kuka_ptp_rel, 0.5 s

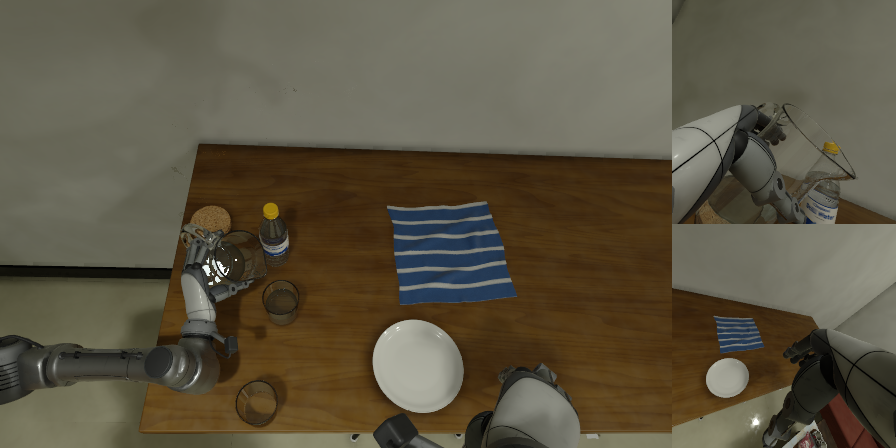R joints 98 68 -62 98 -98 87 -128, 617 -187 498, 0 0 -100, 100 0 0, 104, tips 9 -10 133, 25 112 135, 7 113 135, -11 113 131. L joints 13 32 -34 120 119 91 -58, 626 308 172, 92 24 -30, 3 -83 -56, 98, tips 8 13 132, 23 -101 136, 6 -102 136, -12 -106 132. Torso joints 925. Camera 450 -99 977, 41 33 -85, 70 -71 6

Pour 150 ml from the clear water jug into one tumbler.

R: PTP_REL {A1 -0.07, A2 0.01, A3 -0.01, A4 0.06, A5 -0.04, A6 -0.06, A7 0.04}
L: PTP_REL {A1 -2.14, A2 -2.15, A3 7.35, A4 3.26, A5 8.24, A6 -1.15, A7 12.32}
L: GRIP(82.8)
L: SET_thumb({thumb_x -1.0, thumb_y -0.3, thumb_z 0.1})
L: SET_index({index_x -0.2, index_y 1.0, index_z -0.1})
